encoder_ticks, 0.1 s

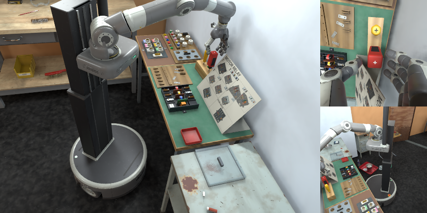R joints -42 67 31 52 -54 81 -1, 479 602 238, 0 -1 -100, 69 72 -1, 68, tips 0 -43 176, 30 41 178, 0 48 178, -30 41 179. Torso joints 921. Base. Camera 702 -803 1081, -26 65 -72, 89 45 9
1571,2805,2402,2641,1435,2969,2036,68,0,-43,176,30,41,178,0,48,178,-30,41,179,921,0,0,2048

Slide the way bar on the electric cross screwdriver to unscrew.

1573,2842,2401,2652,1435,2908,2075,68,0,-42,176,30,41,178,0,49,178,-30,40,179,920,0,0,2048
